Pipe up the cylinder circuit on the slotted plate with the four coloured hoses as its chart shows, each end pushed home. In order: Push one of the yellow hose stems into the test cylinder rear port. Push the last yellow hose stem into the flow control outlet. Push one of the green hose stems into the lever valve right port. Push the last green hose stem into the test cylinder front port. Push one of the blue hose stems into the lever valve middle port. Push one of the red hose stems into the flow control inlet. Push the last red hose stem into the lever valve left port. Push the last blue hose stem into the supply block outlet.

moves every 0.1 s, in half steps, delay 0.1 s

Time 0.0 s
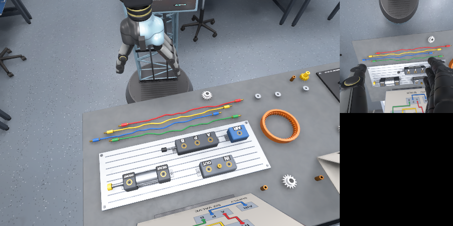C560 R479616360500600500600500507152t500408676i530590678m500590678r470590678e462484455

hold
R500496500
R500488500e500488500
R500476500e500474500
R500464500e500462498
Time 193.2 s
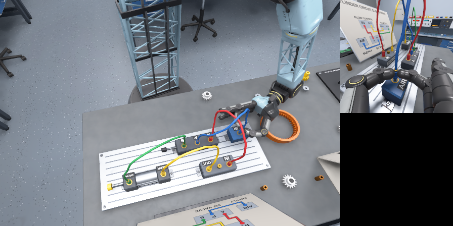C560 R567676332425520437436500577004t500484658i530602674m500511660r470595676e571557381

hold
hold
R507506505
R507512505
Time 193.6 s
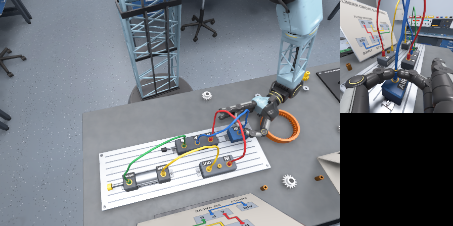C560 R567676332425520437436500577004t500484658i530602674m500511660r470595676e571558381

R505516505
R505516505
R507518505
R507518505502498500500m500471478
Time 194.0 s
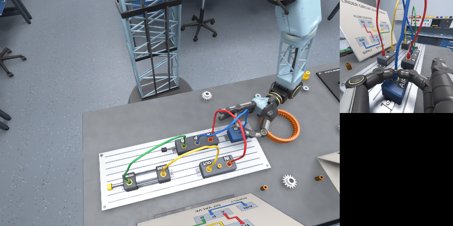C560 R567677331425520437436501577005t500484658i530602674m500512660r470595676e571559381

R505516505
R505514505
R505514505
R505516505
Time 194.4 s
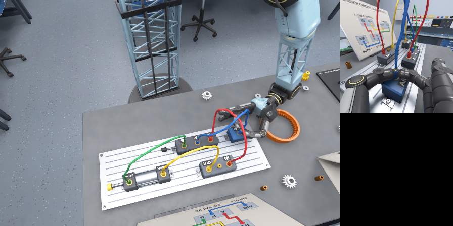C560 R567679331425520437436500577004t500484658i530602674m500512661r470595676e572560381

hold
R505518507
R505518507
R507518507
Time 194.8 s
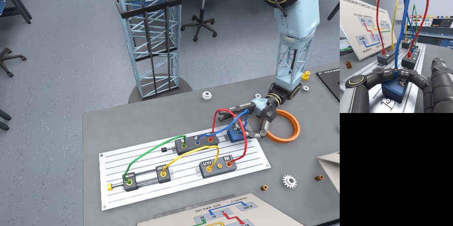C560 R567679331425520437436500577005t500484658i530602674m500512661r470595676e572561381

R507518507
hold
hold
hold
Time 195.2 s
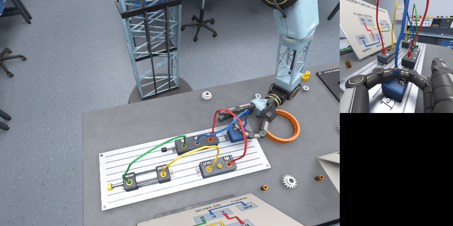C560 R567680331425520437436500577005t500484658i530602674m500512661r470595676e572561381

R502502502
R502504502
R500502502
R500500502
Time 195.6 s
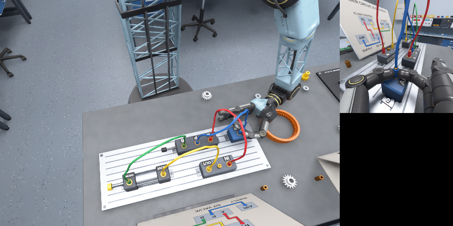C560 R567680331425520437435500576005t500484658i530602674m500512661r470595676e571561381

R500498502
hold
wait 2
R500496500
hold
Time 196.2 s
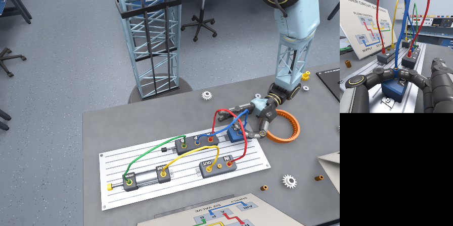C560 R567680331425520437435500576005t500484658i530602674m500512661r470595676e571560381

hold
hold
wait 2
R502496500
hold
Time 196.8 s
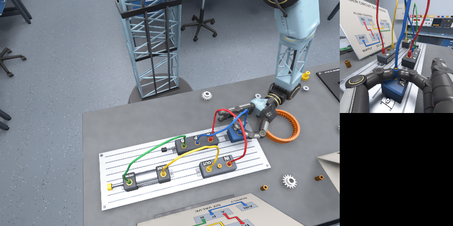C560 R567680331425520437435500576004t500484658i530602674m500512661r470595676e571560381

hold
R500502502
R500508502
hold
Rt500514491i500505497m500477484
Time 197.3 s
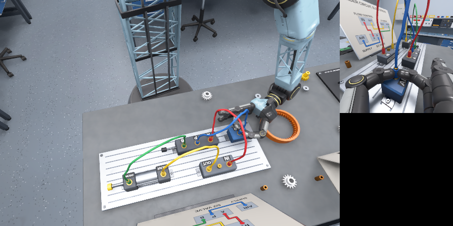C560 R567680331425520437435500576004t500484658i530602674m500512661r470595676e571561381

R500504502t500505497i500502499m500491495
R500500502t500499500i500501500m500499500
Ri500499500m500501500
R500500500t500499500m500501500
